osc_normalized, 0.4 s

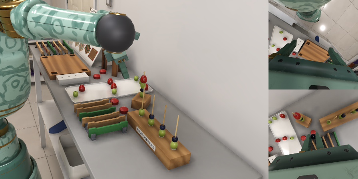R 383 -358 177, 33 -19 -92, -52 -86 0, 17. L 255 138 282, 0 0 -100, 0 100 0, 110. Base. Camera -282 -969 548, 69 58 -43, 67 -74 8

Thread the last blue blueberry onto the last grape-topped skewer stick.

[-0.104, -0.374, 0.089, -0.014, 0.001, 0.273, 0.73, 0.000, 0.000, 0.000, 0.000, 0.000, 0.000, -1.00, 0.000, 0.000, 0.000]
